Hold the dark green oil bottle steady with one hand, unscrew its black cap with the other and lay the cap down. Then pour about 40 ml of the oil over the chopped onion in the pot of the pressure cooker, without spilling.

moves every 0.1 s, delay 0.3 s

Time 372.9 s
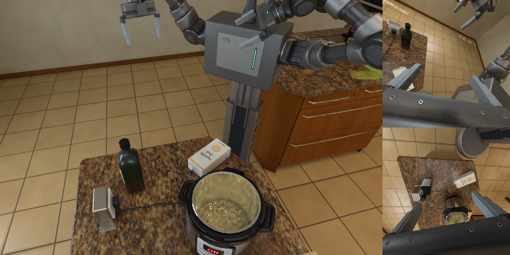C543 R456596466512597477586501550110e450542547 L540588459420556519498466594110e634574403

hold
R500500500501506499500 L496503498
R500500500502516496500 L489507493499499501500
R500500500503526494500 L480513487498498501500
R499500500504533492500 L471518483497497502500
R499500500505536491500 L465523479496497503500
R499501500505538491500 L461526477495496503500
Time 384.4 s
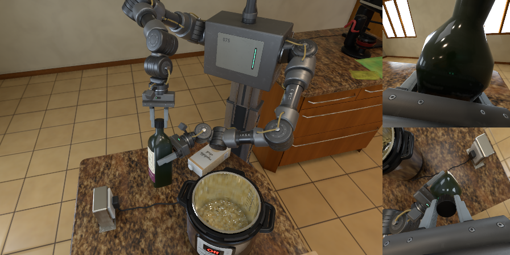C543 R468655411496594466402489482035e451570491 L462684398414512451456529585082e581663407

R499498501503448520500
R499498501503449519500e502498500
R499498502502448520500e499501500
R499498502502448520500
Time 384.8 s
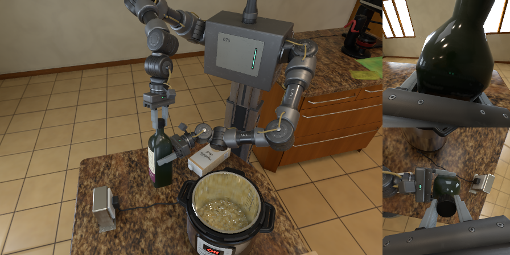C543 R469654411497594466448469420035e453567491 L462683398413512452456529585082e582662407

R499498501502449520500e501499500
R499497501502449520500
R499498501502449520500e501499500
R499498501502448520500
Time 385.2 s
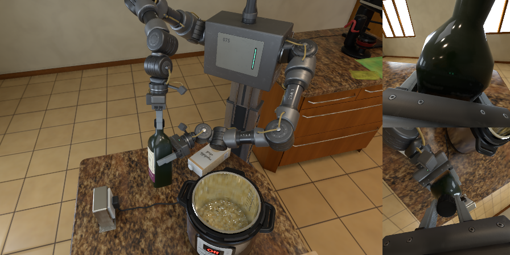C543 R469654412497594466527468409035e453567492 L462683398413512452456529585082e582662407

R499498501502448520500e499501500
R499497501502449520500
R499498500502449519500e500500500
R499497500501448519500e500499501
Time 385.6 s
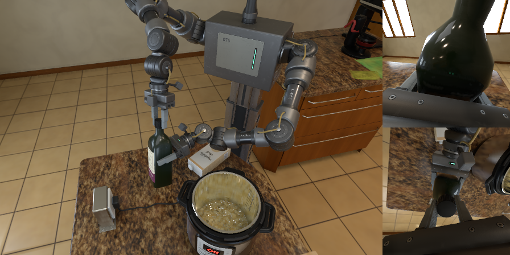C543 R469654412496594467589487455035e453567492 L462683398413512452456528585082e582662407

R500497500501448519500e499500501
R500497501501449520500
R500498501501448519500e501498501
R500497500501448519500e498501501
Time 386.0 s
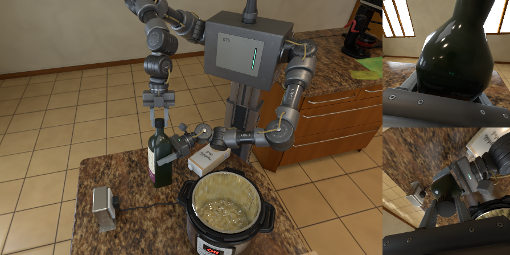C543 R469654412497594467595514529035e453567492 L462683398413512452456528585082e582662407

R500497500501448519500e499501500
R500497500501448519500e500500500
R501498501501448519500e501498501
R501498501501448519500
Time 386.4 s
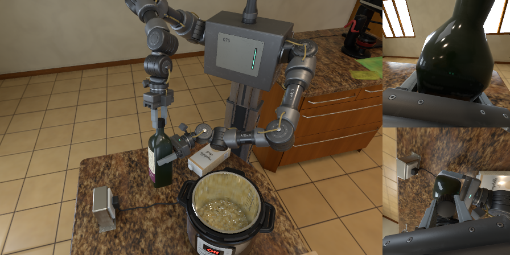C543 R469654412496594467542532585035e454567492 L462683398413512452456529585082e582662407

R501498502502451518500
R501496503502469511500
R502495503
R501497502500498501500
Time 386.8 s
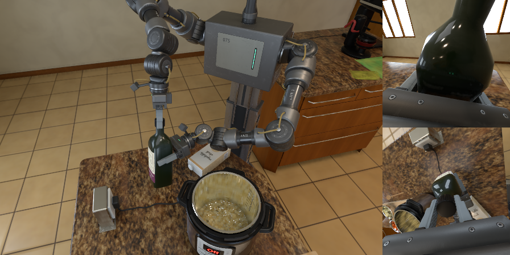C543 R468653412496594466465531588035e455565492 L462684398413512452457529585082e582663407

hold
hold
R501499501
hold
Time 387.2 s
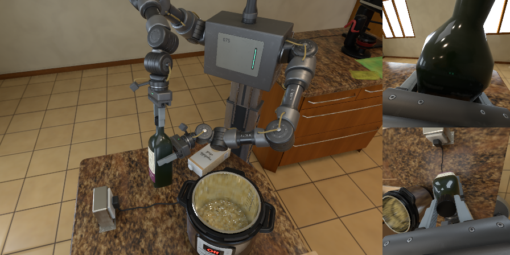C543 R469652412496594466454528584035e456563493 L462684398413512452457529585082e582663407

hold
R501491504
R501481508500501500500
R500471515501501500500
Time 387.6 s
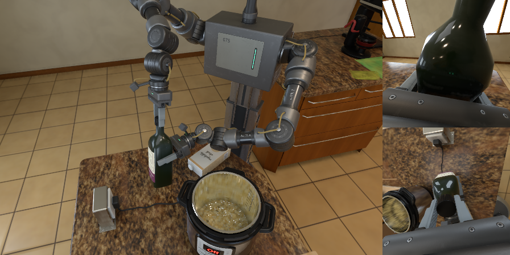C543 R469652412496594466454528584035e456563493 L462684398413512452457529585082e582663407

R499470522502503499500
R493487530505507498500
R488510535507511497500 L501496501
R489534527508511497500 L502491499502499501500
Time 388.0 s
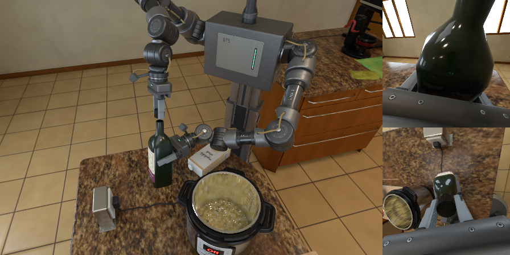C543 R468642418496594467456528586035e456557499 L462684398413511452457529585082e582663407

R494548516508510497500e483528485 L503482497505499503500
R497553508507510498500e485534478 L506473495509499505500
R500554506506509498500 L511465493512499506500
R501553506505509498500e489539478 L513461492513498507500
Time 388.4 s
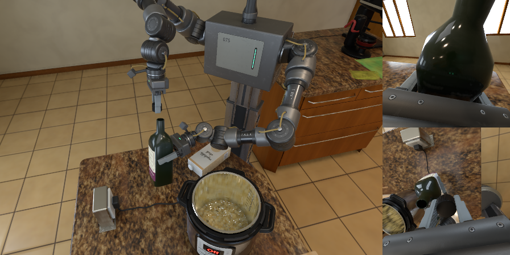C543 R464653429496598478471520594035e450562500 L463680398413512452455525586082e583662406

R501553507505509498500e488543480 L515461492514498508500
R499553507506509498500 L514464491516498509500
R499553505505508498500 L514468490516498509500
R499554504505507498500e495544484 L516473488516497509500
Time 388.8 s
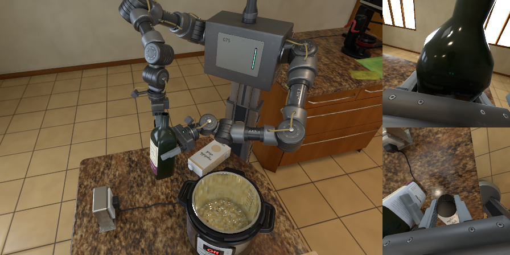C543 R464677431496599488485512598035e445579491 L468666395413514452452503588082e590658401

R500554505505507498500e493549487 L518476486516497508500
R500552504504506499500 L518481487515498508500
R500551504503505499500 L518484487515498509500
R501545503502504499500 L519490486516497508500
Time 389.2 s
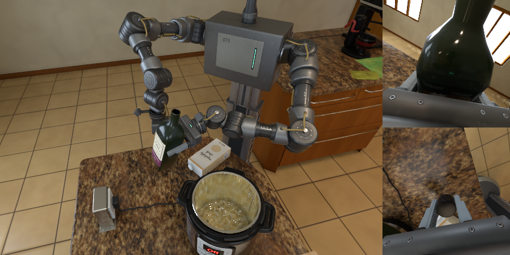C543 R463700433499600496497504600035e443597484 L474655389413515453450475583082e597656399

R501538502501503500500 L519493484516498508500
R500531502 L520498483516498508500
R500525502500501500500 L522501483516497509500
R501517501 L522502483516497508500
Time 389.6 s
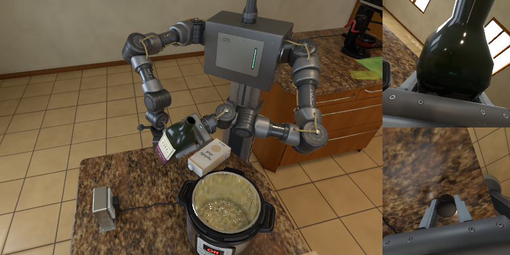C543 R463720434500600500503500600035e444613479 L482650383413516454452451573082e605657398

R500512500 L521504483516498508500
R501508501 L519503485514498508500
R500504501 L516503487512498506500e516500500
R500501501 L512501490509498505500
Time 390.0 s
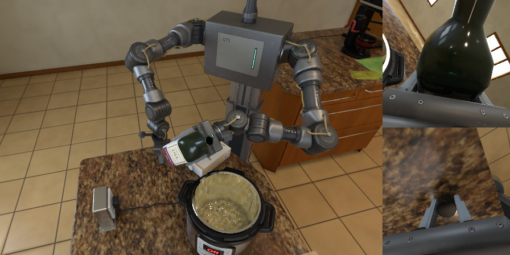C543 R463729434500600501504499600035e445620478 L491652375412517455457429556082e615659398

L508500494507499503500
L505500498504499502500
hold
hold
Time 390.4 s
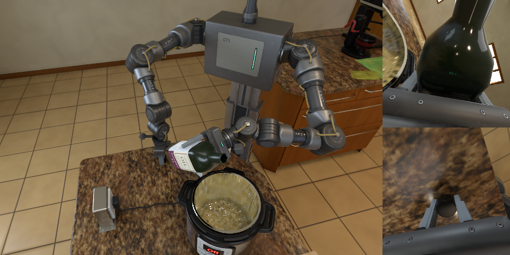C543 R463730434500600500504500600035e445621478 L496654370412518456461419544082e620660398

hold
hold
R500500501500500500528
hold
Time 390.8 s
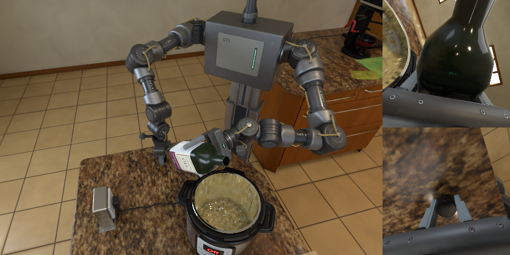C543 R463730434500600500504500600035e445621478 L496654370412518455461419543082e620660399

L500498501501501501500
hold
hold
hold
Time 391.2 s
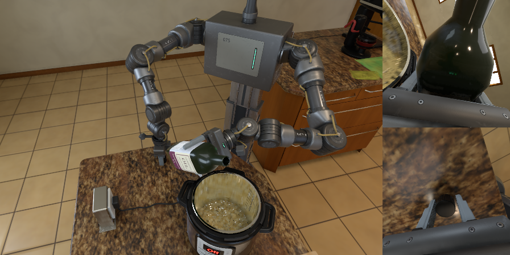C543 R463730434500600501504499600057e445621478 L496654370412518456462418543082e620660399

R501498500
R500492500 L499500503503500503500
R499483500499499500500 L498503504506500505500
R499473502 L496507506509500507500
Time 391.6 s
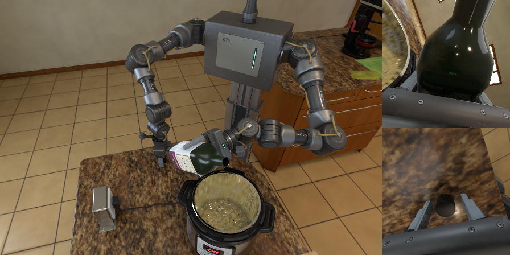C543 R463730434500600501504499600063e445621478 L496654370412518456462418543082e620660398

R500465505 L495507508510500509500
R499462514 L494506509512500511500
R496463524 L495503508513500512500
R494470534 L496499507514500513500
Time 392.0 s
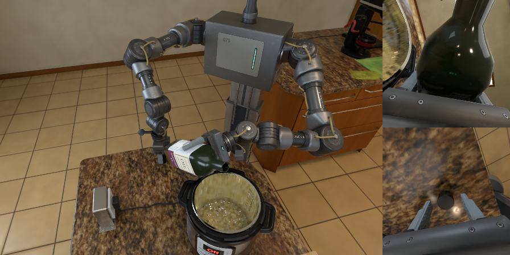C543 R463720434500600500503500600063e443613480 L494657372410514458470411534082e620665401

R493477541 L497495506514500512500
R493481544 L497492505512500511500
R494481543e481481531 L498492504510500510500
R495483540e482487530 L499493502508500508500
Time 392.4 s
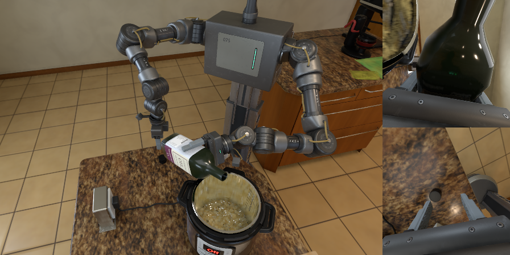C543 R461707448500600499503501600063e434602491 L492658374409507460487402514082e618672405

R496486533e482498528 L501494501506500505500
R496490525 L501495501503500503500
R497493518 L500497501
R499496509
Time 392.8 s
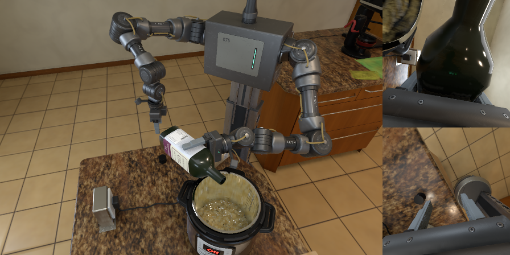C543 R458700464500600499503501600063e426597504 L492656375408501461498400502082e617675407

hold
hold
hold
hold
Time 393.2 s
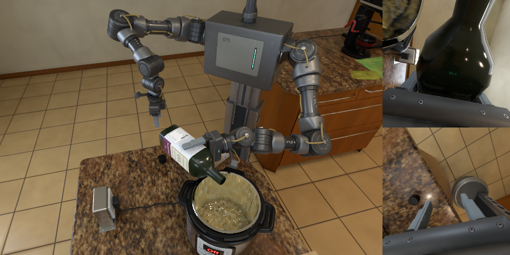C543 R458698468500600500503500600063e424597508 L492655375408501461499400502082e617675407

L500497502
hold
L500498502501500501500
L501498501
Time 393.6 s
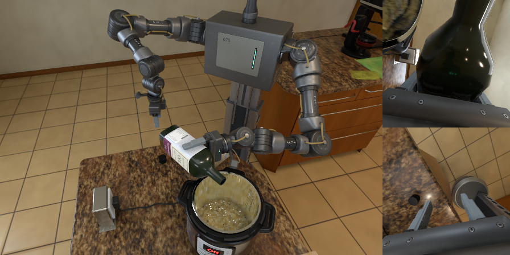C543 R458698468500600500503500600063e424597508 L492655375408501461498400502082e617675407

hold
hold
hold
hold
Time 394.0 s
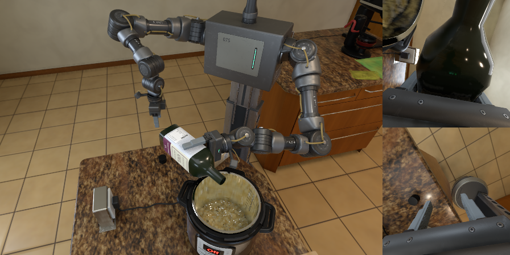C543 R458698468500600500503500600063e424597508 L492655375408501461499400501082e617675407

hold
hold
hold
hold
